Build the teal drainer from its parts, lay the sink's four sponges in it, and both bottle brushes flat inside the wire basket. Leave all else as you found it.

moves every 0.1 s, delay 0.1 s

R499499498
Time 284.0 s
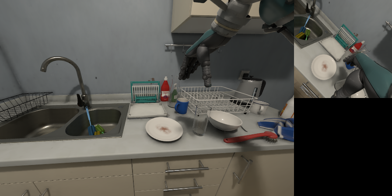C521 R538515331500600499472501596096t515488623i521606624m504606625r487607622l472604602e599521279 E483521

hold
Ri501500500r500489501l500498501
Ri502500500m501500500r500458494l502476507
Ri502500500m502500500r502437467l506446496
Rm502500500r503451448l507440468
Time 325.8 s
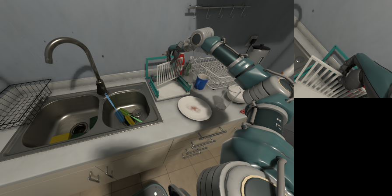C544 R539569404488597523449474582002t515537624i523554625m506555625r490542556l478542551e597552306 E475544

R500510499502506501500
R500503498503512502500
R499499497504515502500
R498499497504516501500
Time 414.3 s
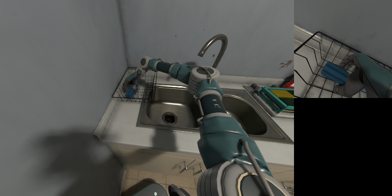C544 R474612386497599484403501526054t515512624i523581625m506581625r490540567l479539560e555555331 E475544

R500468498500502500500e500484500
R501457497500508500500e507478497
R505451496500513500500t500497500i500504500m500504500
R516452492501516500500t500496500
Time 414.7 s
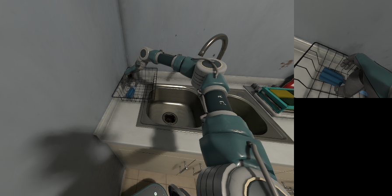C544 R474596386496599484405501533055t515512624i523581625m506581625r490540567l479539560e556548330 E475544

R530463486501516499500
R543479481501516499500
R549492478500516500500e553495473
R551499477500516500500
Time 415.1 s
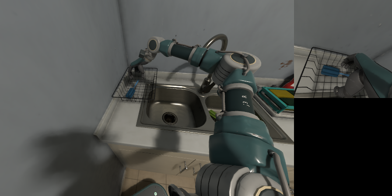C544 R488584381493599487416501553062t515508624i523585625m506585625r490540567l479539560e572540323 E475544

R551499476500516500500
R551500477500516499500
R551499477500516499500
R551499477500516499500
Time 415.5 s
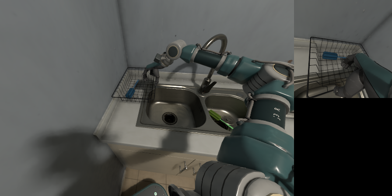C544 R506584372490599489428500570062t515508624i523585625m506585625r490541567l479539560e592542309 E475544

R551499477500516499500
R551500477500516499500
R551499477500516499500
R552500477500515499500
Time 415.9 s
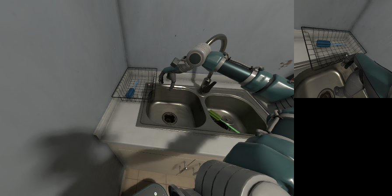C544 R528584363488599492447500585062t515508624i523585625m506585625r490541567l479539560e607551293 E475544

R552499478500515499500
R553499482500516499500e514529460
R553499486500516499500e509528465
R554500492500516499500e506524469
